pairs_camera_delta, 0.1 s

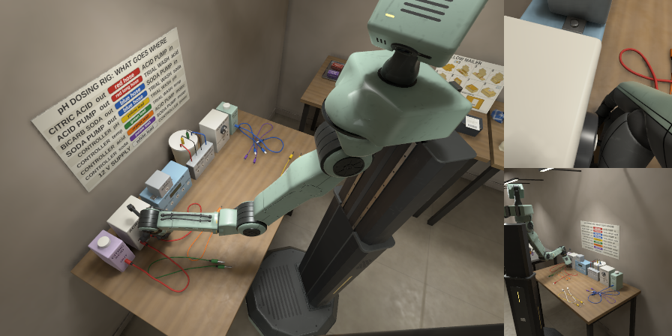R -423 286 1130, -56 66 50, 50 -22 84, 13, tips 22 34 129, 23 79 130, 8 53 87, -13 49 77. Base. Camera 1976, 3 -62 -78

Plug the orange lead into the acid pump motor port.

position x=+0 y=+0 z=+0 grip=-1 thumb thumb_x=+0 thumb_y=+0 thumb_z=-1 index index_x=-1 index_y=+0 index_z=+0 middle middle_x=+0 middle_y=-1 middle_z=+2 ring ring_x=+0 ring_y=-1 ring_z=+3 | base forward=+0 left=+0 turn_left=+0.0
